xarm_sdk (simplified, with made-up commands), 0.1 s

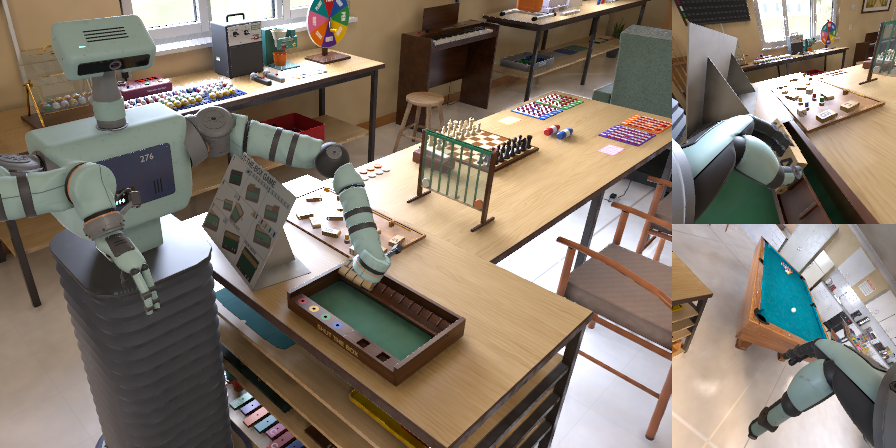R 433 -174 382, 0 0 -100, 100 0 0, 81, tips 13 -10 103, 20 89 104, 5 90 105. L 373 490 85, -1 60 -80, 100 -1 -3, 23, tips 13 -22 104, 20 -57 105, 5 -57 105. Base. Camera 1229 -469 973, -63 60 -50, 69 73 1
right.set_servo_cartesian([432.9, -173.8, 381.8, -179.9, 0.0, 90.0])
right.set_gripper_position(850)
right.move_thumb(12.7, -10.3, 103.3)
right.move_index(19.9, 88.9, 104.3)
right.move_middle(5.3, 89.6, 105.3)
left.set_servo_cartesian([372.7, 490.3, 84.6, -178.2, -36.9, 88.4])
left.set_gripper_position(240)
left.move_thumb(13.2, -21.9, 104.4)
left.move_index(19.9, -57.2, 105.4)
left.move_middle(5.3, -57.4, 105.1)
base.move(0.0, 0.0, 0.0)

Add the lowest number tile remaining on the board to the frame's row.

right.set_servo_cartesian([433.4, -173.9, 381.5, -179.9, 0.0, 90.0])
right.move_thumb(12.6, -10.3, 103.3)
right.move_index(20.0, 88.9, 104.3)
right.move_middle(5.4, 89.6, 105.3)
left.set_servo_cartesian([373.0, 490.1, 82.6, -179.1, -36.7, 88.7])
left.set_gripper_position(83)
left.move_thumb(14.3, -31.4, 102.4)
left.move_index(19.5, -51.8, 104.1)
left.move_middle(5.2, -51.9, 103.6)
base.move(0.1, 0.0, 0.0)
